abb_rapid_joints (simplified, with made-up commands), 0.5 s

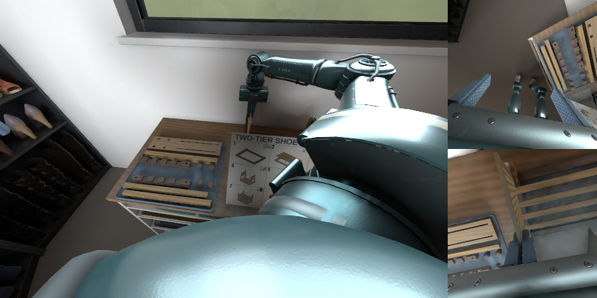R joints 95 78 -100 83 -89 85 55, 434 -524 227, 0 0 -100, -76 -64 0, 3. L joints 121 28 -107 73 117 -97 42, 526 169 436, 0 0 -100, 0 -100 0, 110. Torso joints 423. Base. Head -42 47. Camera 89 -53 610, 51 -46 -73, -67 -74 0
T_ROB_R: MoveAbsJ [94.5,77.9,-99.5,82.8,-88.6,85.1,54.7], v10, fine, tool0;
T_ROB_R: g_MoveTo 3.3;
T_ROB_L: MoveAbsJ [121.4,27.7,-107.3,72.7,116.8,-96.6,42.4], v10, fine, tool0;
T_ROB_L: g_MoveTo 110.0;
Set_torso [422.5];
Set_base [0.0,0.0,0.0];
Set_head [-42.0,47.0];

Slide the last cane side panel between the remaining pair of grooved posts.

T_ROB_R: MoveAbsJ [88.1,75.2,-106.8,79.9,-87.3,71.6,54.2], v200, fine, tool0;
T_ROB_R: g_MoveTo 0.3;
T_ROB_L: MoveAbsJ [121.3,27.7,-107.3,72.8,116.8,-96.5,42.4], v10, fine, tool0;
Set_torso [423.4];
Set_base [0.2,0.1,0.0];
